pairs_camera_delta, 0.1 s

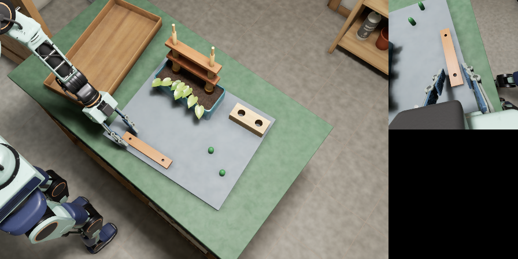R -241 20 1298, 51 62 59, -56 76 -32, 48. Base. Camera 1276, 0 -38 -93

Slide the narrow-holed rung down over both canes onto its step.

position x=+3 y=+7 z=+17 rotation rx=+0.2 ry=+0.0 rz=-0.1
